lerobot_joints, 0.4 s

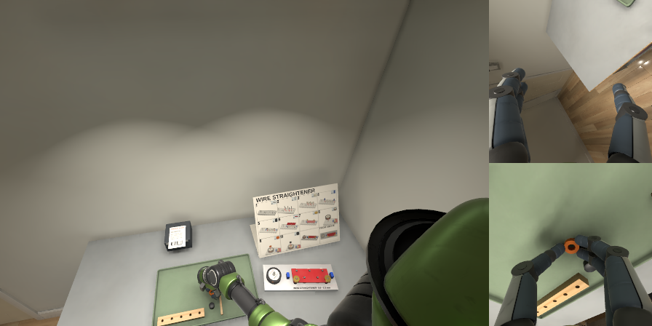R joints -8 5 66 24 -36 143, 520 -130 822, 0 0 -100, -86 -50 0, 15, tips 0 -17 146, 12 15 147, -12 16 146. L joints 10 -25 138 0 -105 0, 401 278 1104, 73 12 -67, -66 -12 -74, 126, tips 0 75 145, 12 -74 147, -12 -74 147. Torso joints 821. Base. Camera 106 -43 1838, 67 -39 -63, -51 -86 0
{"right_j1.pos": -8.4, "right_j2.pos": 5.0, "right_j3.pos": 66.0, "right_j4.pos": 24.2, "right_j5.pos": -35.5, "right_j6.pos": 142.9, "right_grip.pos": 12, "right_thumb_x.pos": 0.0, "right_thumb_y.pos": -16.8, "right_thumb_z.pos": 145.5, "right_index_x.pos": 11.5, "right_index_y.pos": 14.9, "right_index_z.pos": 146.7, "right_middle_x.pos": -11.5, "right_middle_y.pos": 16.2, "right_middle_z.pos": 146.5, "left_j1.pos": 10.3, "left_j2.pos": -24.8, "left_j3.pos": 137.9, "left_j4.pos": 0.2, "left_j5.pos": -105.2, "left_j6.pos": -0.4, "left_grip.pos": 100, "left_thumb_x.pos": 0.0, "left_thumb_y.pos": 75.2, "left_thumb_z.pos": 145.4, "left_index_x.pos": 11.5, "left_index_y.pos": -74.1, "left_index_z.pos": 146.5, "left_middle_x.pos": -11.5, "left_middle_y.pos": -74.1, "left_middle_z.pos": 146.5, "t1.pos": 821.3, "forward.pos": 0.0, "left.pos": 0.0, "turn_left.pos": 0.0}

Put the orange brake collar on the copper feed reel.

{"right_j1.pos": -3.3, "right_j2.pos": -0.6, "right_j3.pos": 83.0, "right_j4.pos": 22.9, "right_j5.pos": -48.0, "right_j6.pos": 143.0, "right_grip.pos": 0, "right_thumb_x.pos": 0.0, "right_thumb_y.pos": -13.7, "right_thumb_z.pos": 144.7, "right_index_x.pos": 11.5, "right_index_y.pos": 12.7, "right_index_z.pos": 146.7, "right_middle_x.pos": -11.5, "right_middle_y.pos": 13.9, "right_middle_z.pos": 145.8, "left_j1.pos": 10.3, "left_j2.pos": -24.8, "left_j3.pos": 137.9, "left_j4.pos": 0.2, "left_j5.pos": -105.2, "left_j6.pos": -0.4, "left_grip.pos": 100, "left_thumb_x.pos": 0.0, "left_thumb_y.pos": 75.2, "left_thumb_z.pos": 145.4, "left_index_x.pos": 11.5, "left_index_y.pos": -74.1, "left_index_z.pos": 146.5, "left_middle_x.pos": -11.5, "left_middle_y.pos": -74.1, "left_middle_z.pos": 146.5, "t1.pos": 821.3, "forward.pos": 0.1, "left.pos": 0.1, "turn_left.pos": 0.0}
